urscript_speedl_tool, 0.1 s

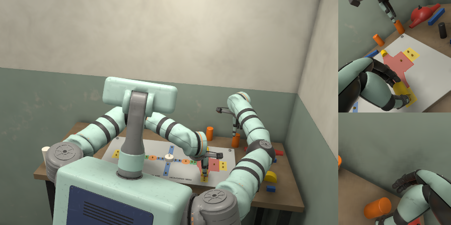R 328 680 1190, 0 100 -1, 46 1 89, 62, tips 13 2 105, 18 77 105, 3 77 105. L 161 702 925, 19 98 -3, -14 0 -99, 26, tips 13 -18 104, 18 -57 105, 4 -57 105. Base. Camera 760, 2 45 89, 100 -4 0

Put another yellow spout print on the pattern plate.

speedl(in_tool([0.009, 0.002, -0.002, 0.00, 0.00, 0.00]), a=5) # right
rq_move(59) # right
set_thumb([0.000, 0.000, 0.000]) # right
set_index([0.000, 0.000, 0.000]) # right
set_middle([0.000, 0.000, 0.000]) # right
speedl(in_tool([-0.003, 0.012, 0.057, 0.04, -0.08, 0.00]), a=5) # left
rq_move(223) # left
set_thumb([0.000, 0.000, 0.000]) # left
set_index([0.000, 0.000, 0.000]) # left
set_middle([0.000, 0.000, 0.000]) # left
set_base([0.000, 0.000, 0.00])
